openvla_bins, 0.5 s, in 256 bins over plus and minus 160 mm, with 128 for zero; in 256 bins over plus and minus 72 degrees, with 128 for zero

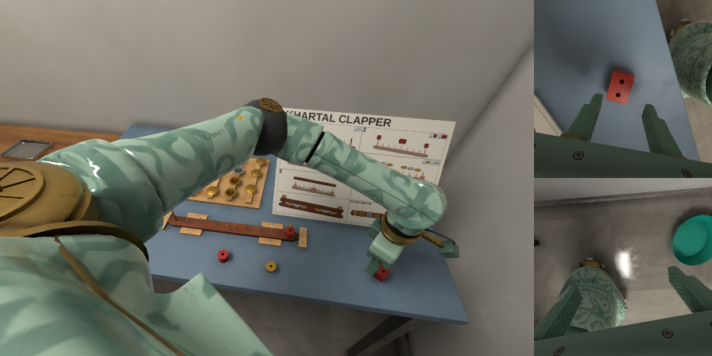R 354 749 160, -1 70 71, 1 71 -70, 110. L 254 189 551, 1 70 71, -70 51 -50, 51. Base. Head 43 46. Camera 1402, 0 -70 -72

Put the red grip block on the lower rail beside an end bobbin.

128 128 128 128 128 128 255 137 132 127 129 130 132 119 128 128 128 128 128
